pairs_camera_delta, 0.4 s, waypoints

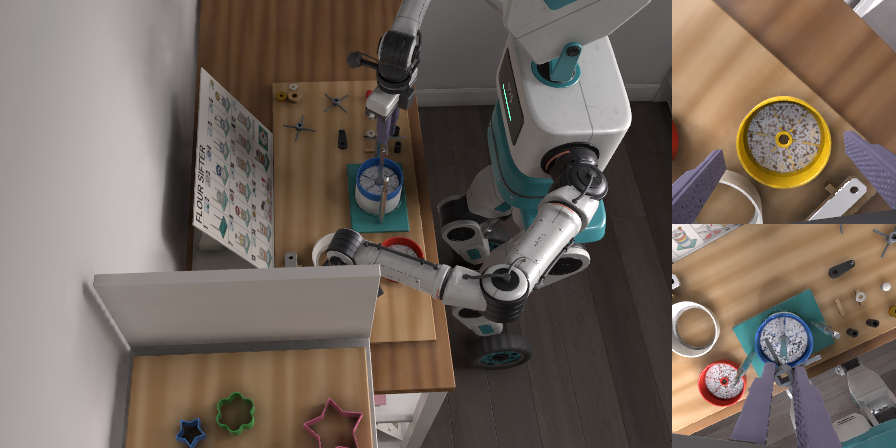R 109 -196 1611, -2 50 87, 53 -73 44, 20. L 13 176 1632, -2 50 87, -61 68 -41, 128. Base. Camera 1569, 2 -50 -86

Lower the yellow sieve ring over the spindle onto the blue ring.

R: position x=-2 y=+18 z=+31 rotation rx=+0.0 ry=+0.1 rz=+0.0 grip=-18 | L: position x=-1 y=+15 z=+26 | base forward=+0 left=+0 turn_left=+0.0
